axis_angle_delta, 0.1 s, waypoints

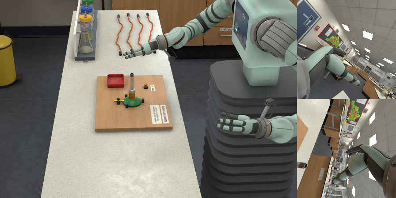R 467 -166 262, 82 -32 -47, 50 80 33, 81, tips 13 -10 103, 20 89 104, 5 90 105. L 233 485 357, 92 -37 11, -32 -90 -30, 81, tips 13 10 103, 18 -89 104, 3 -89 105. Base. Camera 556 1698 1145, -7 -86 -51, -100 8 1

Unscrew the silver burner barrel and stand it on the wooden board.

right position: -1.0 -0.6 -1.6; rotation: 0.87 0.32 -0.38 17.6; thumb: 0.0 0.0 0.0; index: 0.0 0.0 0.0; middle: 0.0 0.0 0.0
left position: 0.0 0.1 -0.1; rotation: 0.91 0.33 0.24 0.1
base: 0.0 0.0 0.0
